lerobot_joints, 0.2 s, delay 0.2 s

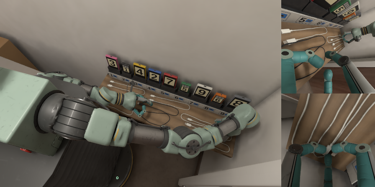R joints 13 59 15 44 81 -104 -6, 292 -747 825, 0 0 -100, 99 -11 0, 15, tips 0 -13 132, 15 8 132, -14 8 133. L joints 37 -8 -91 92 13 -45 -127, 307 -354 903, 27 -87 -41, 13 -38 91, 10, tips 0 -1 147, 16 -9 109, -17 -10 108. Torso joints 449. Base. Camera -49 -455 1705, 44 18 -88, 30 -95 -5
{"right_j1.pos": 13.4, "right_j2.pos": 58.6, "right_j3.pos": 14.9, "right_j4.pos": 43.8, "right_j5.pos": 80.8, "right_j6.pos": -104.2, "right_j7.pos": -6.4, "right_grip.pos": 11, "right_thumb_x.pos": 0.0, "right_thumb_y.pos": -13.2, "right_thumb_z.pos": 132.1, "right_index_x.pos": 14.8, "right_index_y.pos": 8.4, "right_index_z.pos": 132.1, "right_middle_x.pos": -14.1, "right_middle_y.pos": 8.4, "right_middle_z.pos": 132.7, "left_j1.pos": 37.5, "left_j2.pos": -8.3, "left_j3.pos": -91.3, "left_j4.pos": 91.6, "left_j5.pos": 12.9, "left_j6.pos": -45.1, "left_j7.pos": -127.0, "left_grip.pos": 7, "left_thumb_x.pos": 0.0, "left_thumb_y.pos": -0.5, "left_thumb_z.pos": 146.6, "left_index_x.pos": 16.4, "left_index_y.pos": -9.4, "left_index_z.pos": 108.5, "left_middle_x.pos": -16.6, "left_middle_y.pos": -9.6, "left_middle_z.pos": 108.1, "t1.pos": 448.9, "forward.pos": 0.0, "left.pos": 0.0, "turn_left.pos": 0.0}

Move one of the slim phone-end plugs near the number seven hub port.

{"right_j1.pos": 12.3, "right_j2.pos": 58.7, "right_j3.pos": 15.6, "right_j4.pos": 45.5, "right_j5.pos": 81.7, "right_j6.pos": -105.2, "right_j7.pos": -5.0, "right_grip.pos": 0, "right_thumb_x.pos": 0.0, "right_thumb_y.pos": -10.1, "right_thumb_z.pos": 129.9, "right_index_x.pos": 9.7, "right_index_y.pos": 6.2, "right_index_z.pos": 129.4, "right_middle_x.pos": -8.6, "right_middle_y.pos": 5.0, "right_middle_z.pos": 129.5, "left_j1.pos": 37.5, "left_j2.pos": -8.3, "left_j3.pos": -91.3, "left_j4.pos": 91.6, "left_j5.pos": 12.9, "left_j6.pos": -45.1, "left_j7.pos": -127.0, "left_grip.pos": 7, "left_thumb_x.pos": 0.0, "left_thumb_y.pos": -0.2, "left_thumb_z.pos": 146.3, "left_index_x.pos": 16.5, "left_index_y.pos": -9.8, "left_index_z.pos": 108.9, "left_middle_x.pos": -16.9, "left_middle_y.pos": -10.0, "left_middle_z.pos": 108.4, "t1.pos": 448.9, "forward.pos": 0.0, "left.pos": 0.0, "turn_left.pos": 0.0}
